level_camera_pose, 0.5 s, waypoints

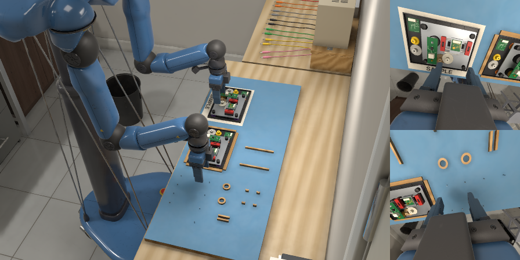R -62 1296 1124, 2 100 0, -30 0 -95, 60. L 14 1296 1526, 2 100 -1, -31 0 -95, 60. Base. Camera 1400, -5 70 72, 100 7 0
R485824531502600500470500405060 L503824631502600499469500405060 B500500500

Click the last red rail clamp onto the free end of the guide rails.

done
